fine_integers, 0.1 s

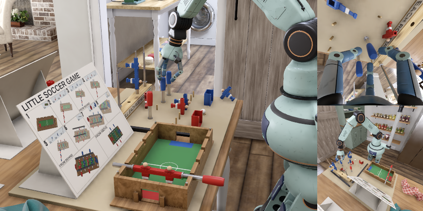R 519 -285 133, 26 -1 -97, 97 -4 26, 46, tips 0 -31 147, 27 16 147, -27 15 147. Base. Camera 125 1243 661, 25 -89 -39, -96 -26 -2
51916,-28516,13285,21259,20371,2671,4581,0,-3079,14697,2686,1557,14662,-2677,1538,14682,0,0,0

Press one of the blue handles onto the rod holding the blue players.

52422,-28474,11619,21253,20367,2672,4392,0,-2784,14696,2493,1406,14659,-2435,1387,14679,0,8,0
